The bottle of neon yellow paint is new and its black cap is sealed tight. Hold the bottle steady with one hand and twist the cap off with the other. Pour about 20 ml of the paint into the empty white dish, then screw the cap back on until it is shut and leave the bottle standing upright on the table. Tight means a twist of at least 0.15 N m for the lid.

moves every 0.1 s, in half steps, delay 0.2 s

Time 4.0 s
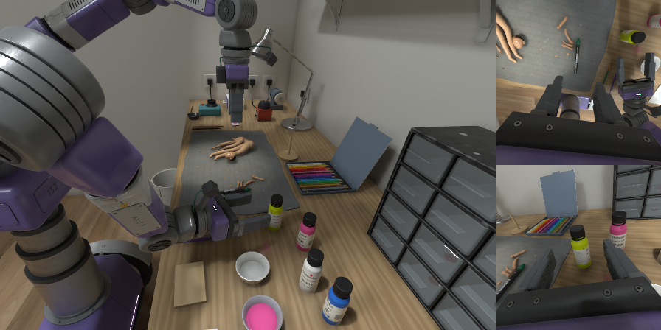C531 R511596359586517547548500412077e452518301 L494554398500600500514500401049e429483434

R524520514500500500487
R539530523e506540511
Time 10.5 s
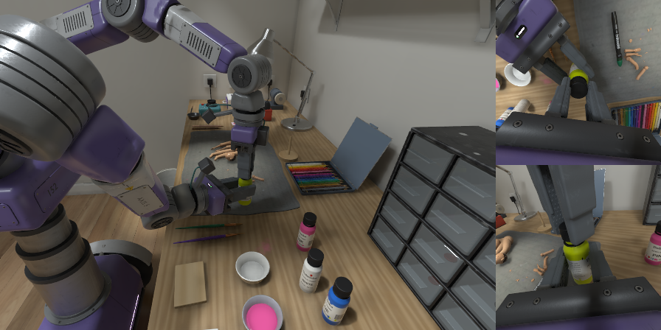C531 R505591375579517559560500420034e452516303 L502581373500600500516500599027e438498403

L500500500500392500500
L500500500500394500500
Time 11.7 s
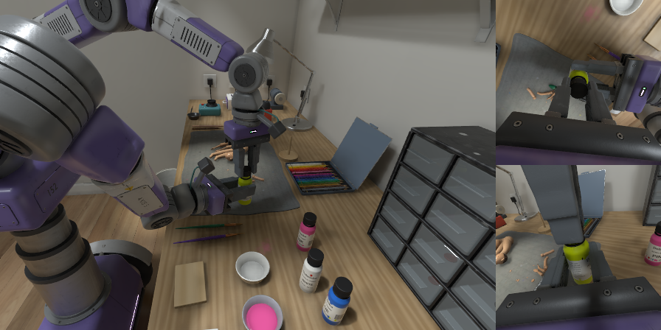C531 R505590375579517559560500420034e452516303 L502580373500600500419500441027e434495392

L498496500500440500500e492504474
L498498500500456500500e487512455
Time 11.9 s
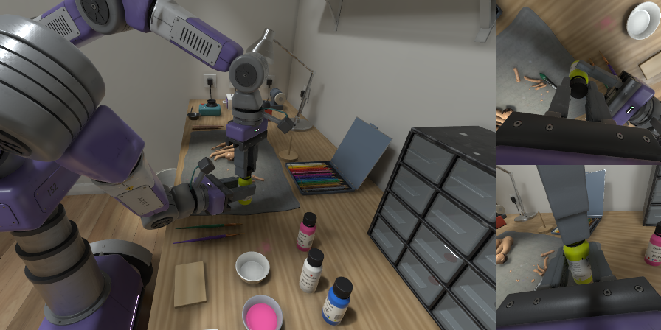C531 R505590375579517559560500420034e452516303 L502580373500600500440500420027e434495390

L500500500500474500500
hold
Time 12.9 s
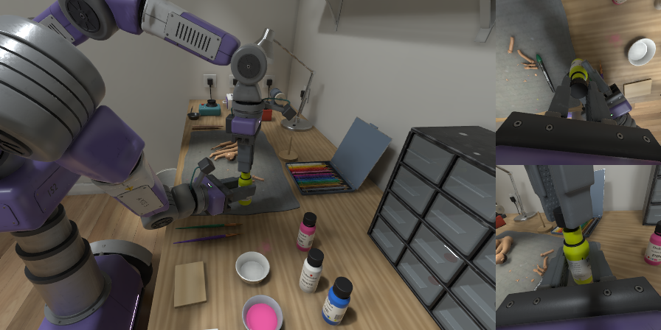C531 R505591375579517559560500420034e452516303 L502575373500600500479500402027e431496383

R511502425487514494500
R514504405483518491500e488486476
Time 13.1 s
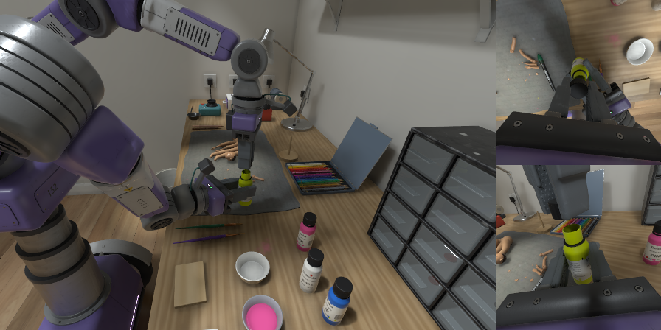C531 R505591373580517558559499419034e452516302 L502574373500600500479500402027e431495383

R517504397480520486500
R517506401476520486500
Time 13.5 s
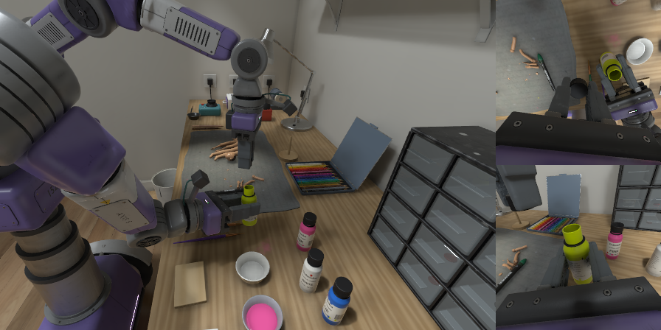C531 R507591357586517548550488415034e449513296 L502573373500600500479500402027e431495383

R510508429467510488500
R509510437467508488500e498496498
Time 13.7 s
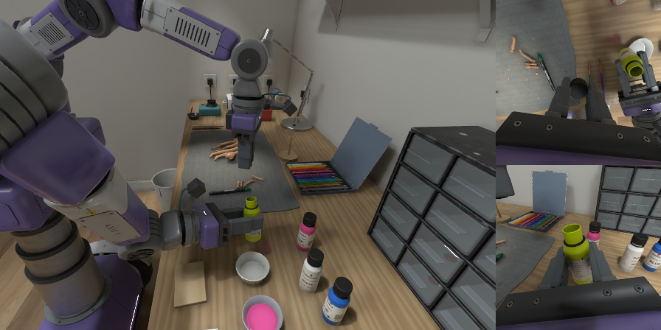C531 R510592345591517539542474413034e448513294 L502574373500600500479500402027e431495383

R509510445467508488500e503498507
R509510449467506490500
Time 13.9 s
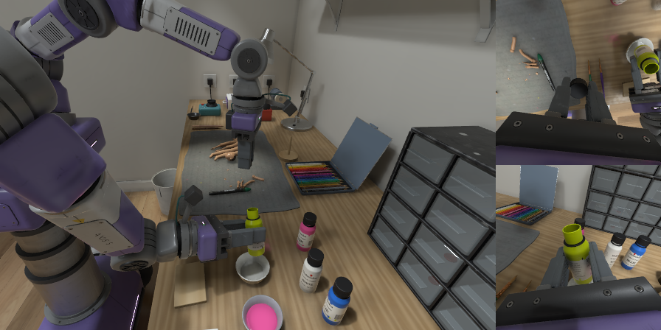C531 R511593337593517533537462415034e447512292 L502574373500600500479500402027e431495383

R508510453467504492500
R507508459467504492500
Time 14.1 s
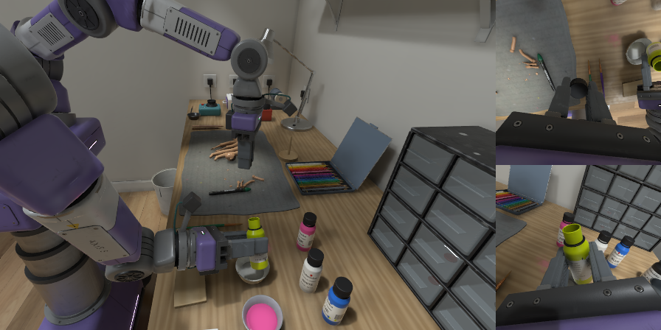C531 R512594330594517528533451420034e447512293 L502574373500600500479500402027e431495383

R505508470467502490500
R505510481467498492500
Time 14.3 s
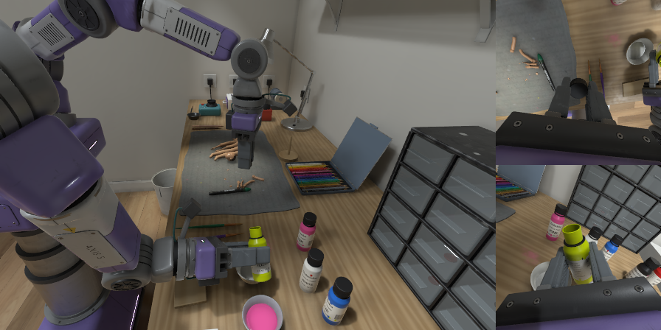C531 R512595325595518525530440426034e447512293 L502574373500600500479500402027e431495383

R504510489467496492500
R503510494467494492500
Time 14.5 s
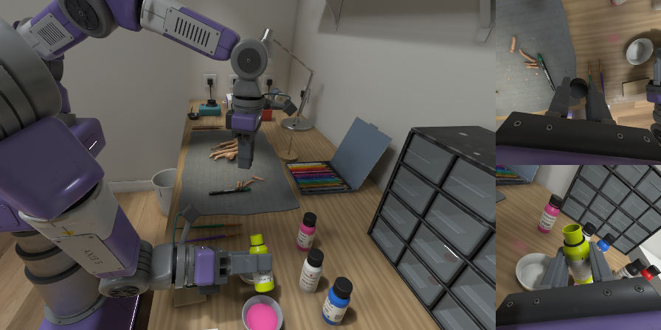C531 R513596322596517522527430434034e448513294 L502574373500600500479500402027e431495383

R503510496465494492500
R503508496467494492500
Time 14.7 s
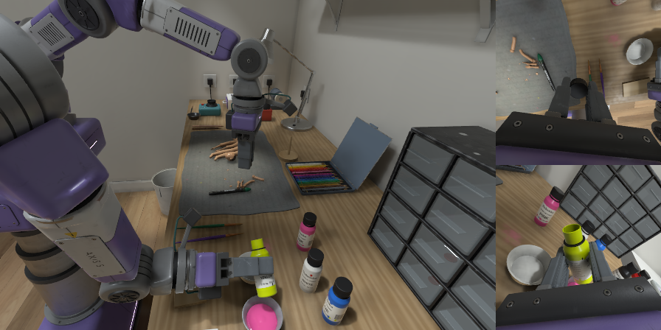C531 R514597320596517521526422443034e449513295 L502574373500600500479500402027e431495383

R503508496474496496500
R502506498480496497500e507500517
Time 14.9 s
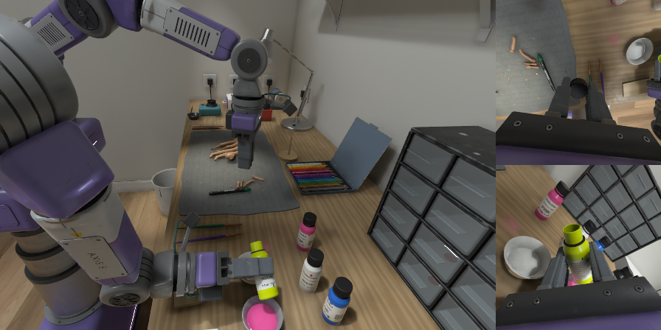C531 R514598320596517521525415455034e449514297 L502574373500600500479500402027e431495383

hold
hold
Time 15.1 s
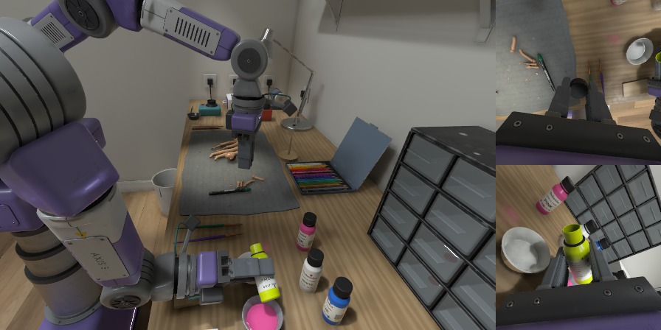C531 R514599319596517521524410464034e450514298 L502574373500600500479500402027e431495383

hold
hold
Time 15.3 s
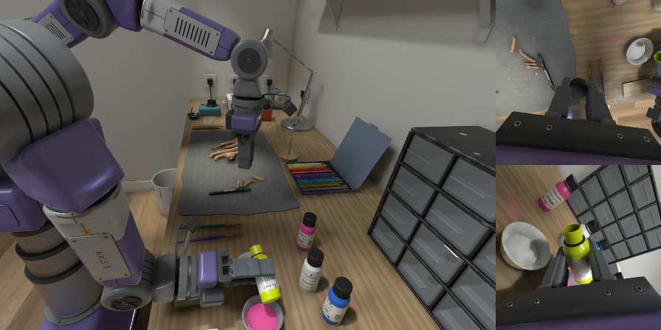C531 R514599319596518521524408469034e451515300 L502574373500600500479500402027e431495383

hold
R500502500492500497500
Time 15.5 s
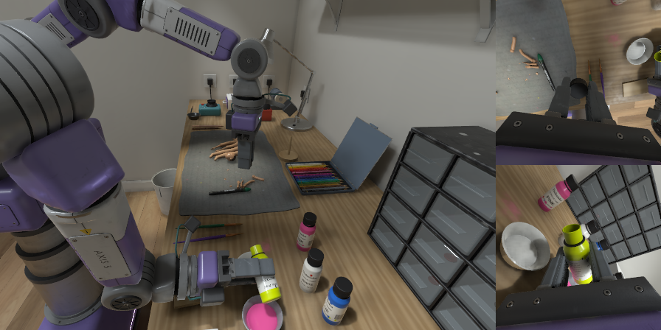C531 R514599319596518521524408469034e451514300 L502574373500600500479500402027e431495383

R500506500487498496500
R502508500479496494500
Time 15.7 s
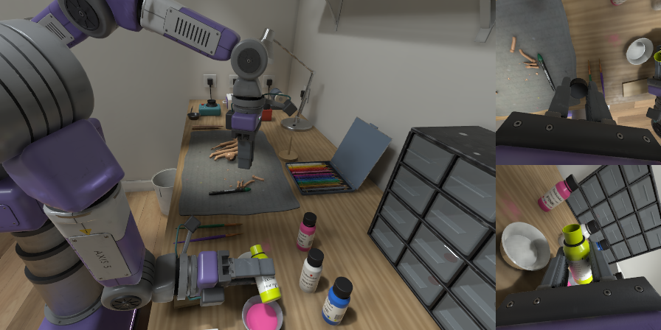C531 R514599319596518521524408469034e451514299 L502574373500600500479500402027e431495383

R504510501473494493500
R502510500470494495500
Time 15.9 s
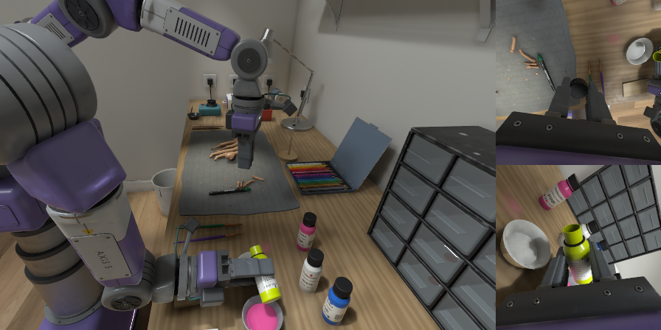C531 R514600319596517521523406473034e451515300 L502574373500600500479500402027e431495383

R502510500470496495500
R502504502471496493500
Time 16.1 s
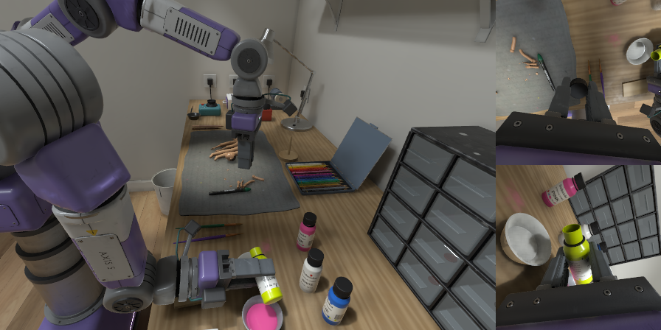C531 R515601319596517522521404483034e452516302 L502574373500600500479500402027e431495383

R502502502471494493500
R502498502471494493500
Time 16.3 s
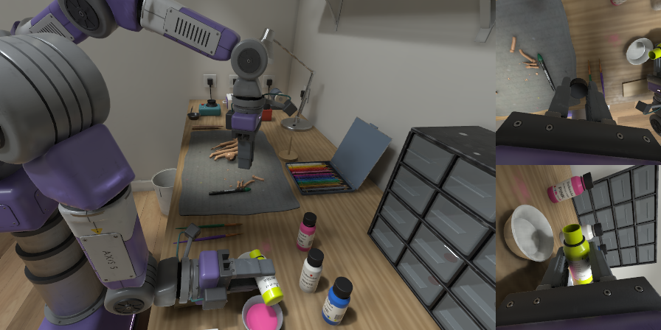C531 R515602319596518522520402492034e452517303 L502574373500600500479500402027e431495383

R502496502471496493500
R501494504477496494500e506494523
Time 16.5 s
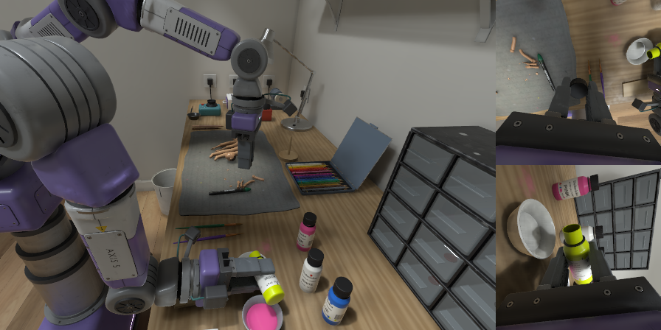C531 R515602320596517522517402506034e453517305 L502574373500600500479500402027e431495383

R501494504482498497500
R500496500490498498500
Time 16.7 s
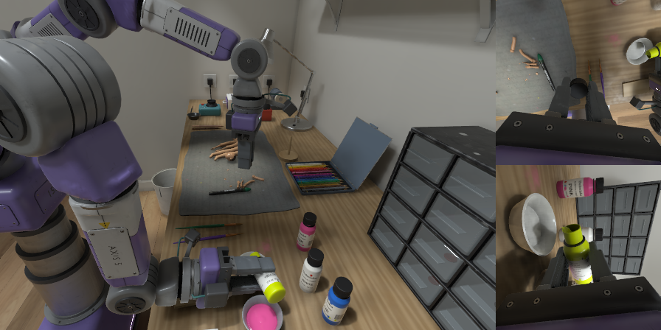C531 R515602320596517521514402517034e454517307 L502574373500600500479500402027e431495383

hold
hold
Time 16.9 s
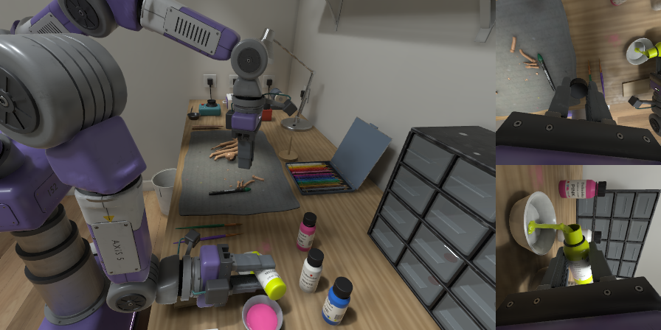C531 R515601320596517521512404524034e454516310 L502573373500600500479500402027e431495383

hold
hold
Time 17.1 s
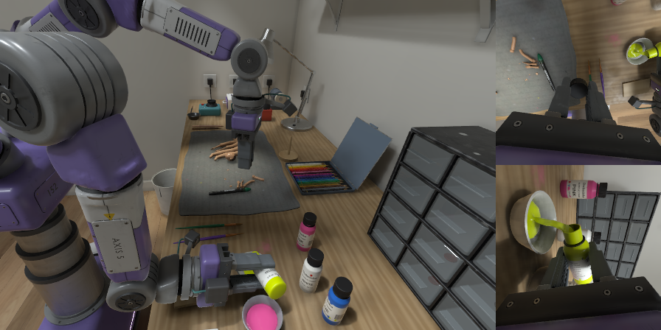C531 R515601320596518522512404525034e454516310 L502574373500600500479500402027e431495383

hold
hold
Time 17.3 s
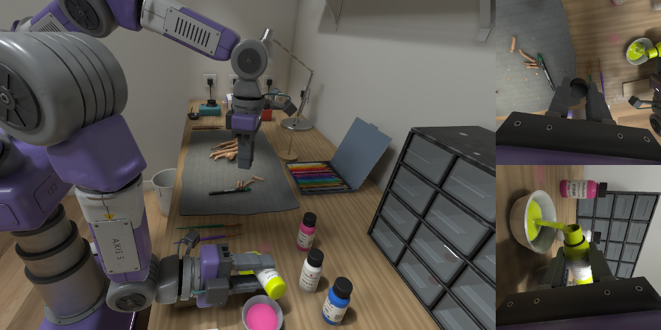C531 R515601320596517522512404525034e454516310 L502574373500600500479500402027e431495383

hold
hold
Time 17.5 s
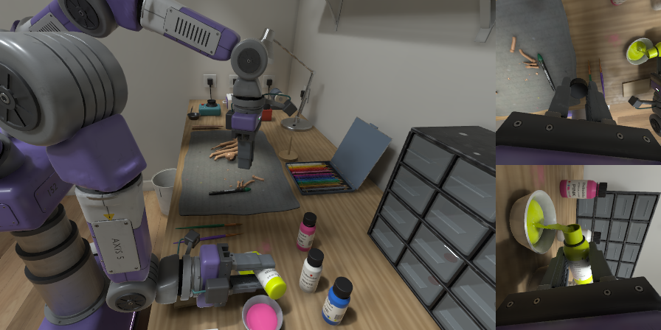C531 R515601320596517522512404525034e454516310 L502574373500600500479500402027e431495383

hold
hold
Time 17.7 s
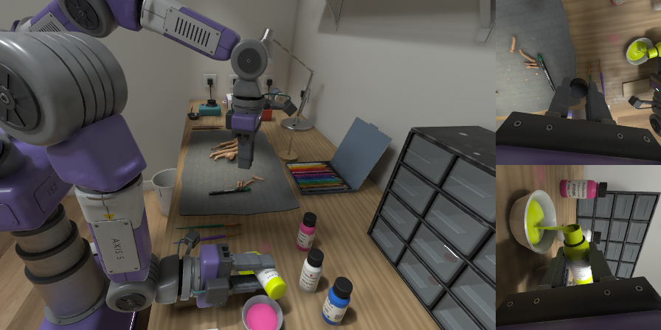C531 R515601320596517522512404525034e454516310 L502574373500600500479500402027e431495383

hold
hold
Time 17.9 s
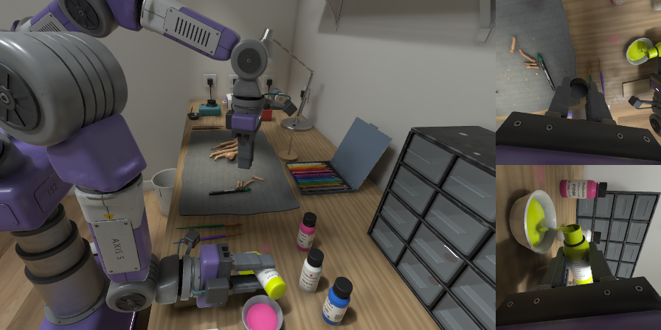C531 R515601320596517522512404525034e454516310 L502574373500600500479500402027e431495383

hold
hold
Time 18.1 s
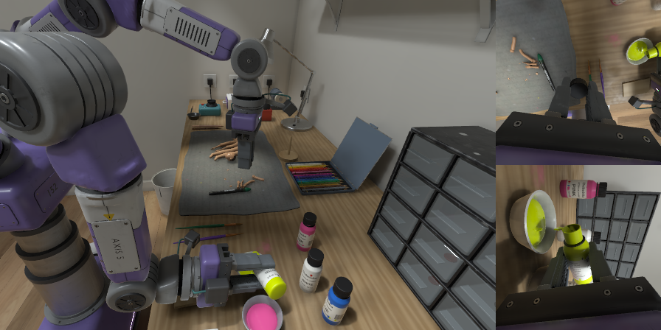C531 R515601320596518522512404525034e454516310 L502574373500600500479500402027e431495383

hold
hold
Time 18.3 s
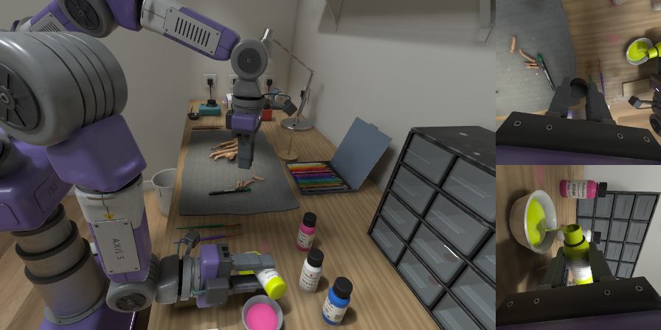C531 R515601320596518522512404525034e454516310 L502574373500600500479500402027e431495383

R500500500508502501500
R500502498516504503500
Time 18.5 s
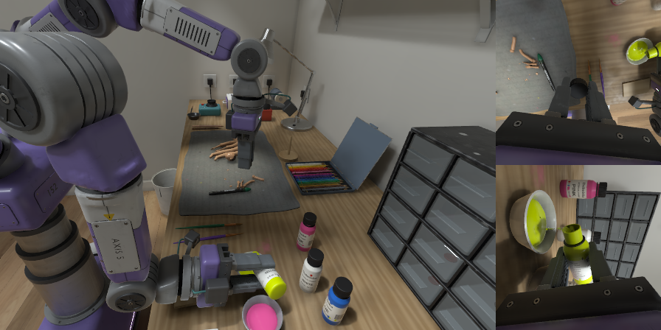C531 R515601320596518522512404525034e454516310 L502574373500600500479500402027e431495383

R499502496525504506500
R498502498533506508500
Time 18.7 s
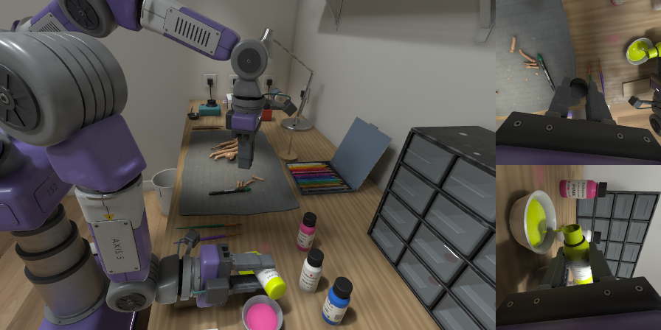C531 R515601320596517521512403523034e454516309 L502574373500600500479500402027e431495383

R498500498535506508500
R498498498535506508500
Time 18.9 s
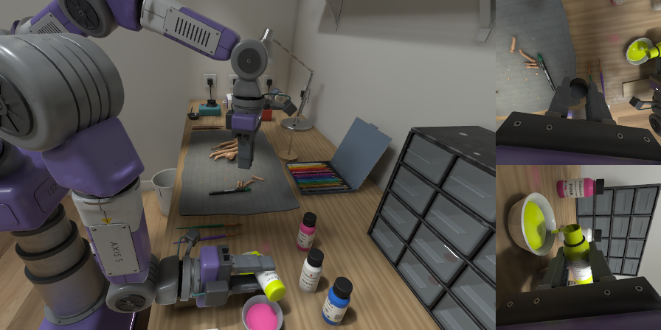C531 R515601320596518521515402514034e454516307 L502574373500600500479500402027e431495383

R498494498535506508500
R498490500535506508500
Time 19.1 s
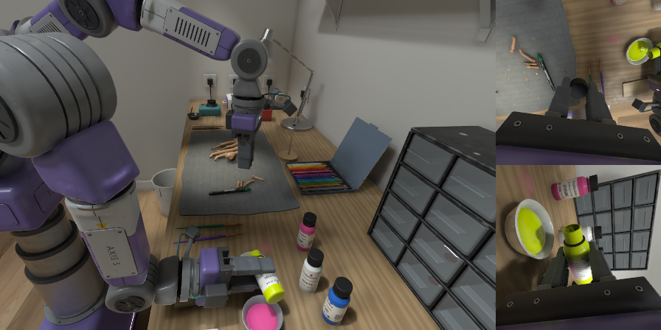C531 R515601320596517521518402500034e453516305 L502574373500600500479500402027e431495383

R498488500535506508500
R498488502535506508500e492492485
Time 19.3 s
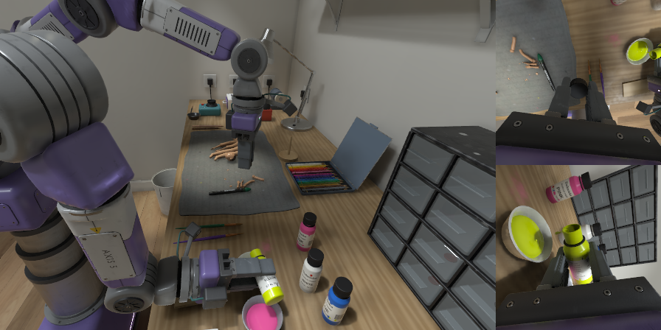C531 R515601319596518521521403487034e452516302 L502574373500600500479500402027e431495383

R498488502537506506500e492492485
R497488504537506506500e492492485
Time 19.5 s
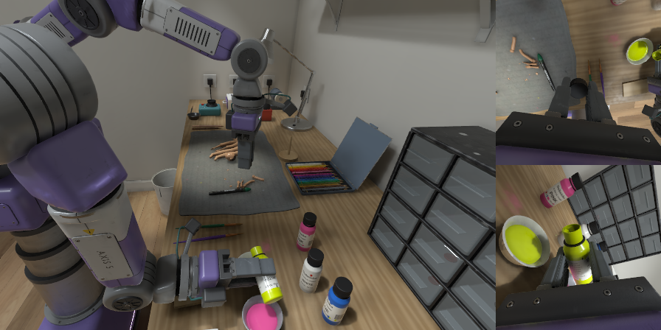C531 R515600319596518521523406474034e451515300 L502574373500600500479500402027e431495383

R495490503535506508500
R497490506535506508500
